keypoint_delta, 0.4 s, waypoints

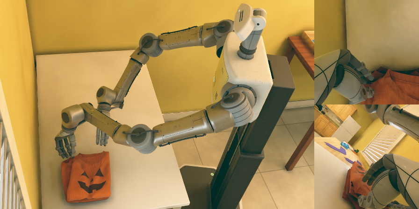R -79 1496 1139, -6 82 -56, 6 -56 -83, 32, tips 15 26 134, 24 75 135, 7 75 135, -11 76 132. L -225 1499 1052, 26 81 -53, 69 -53 -48, 17, tips 16 -33 134, 27 -66 138, 7 -67 137, -12 -68 132. Base. Camera 2365, 9 72 68, 99 -12 0

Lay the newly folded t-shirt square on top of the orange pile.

R500500500501497496500503503t500500500i500500500r500500500 L499482458542510545488525550t498512499i498485497m499488498r500489499 B500500500
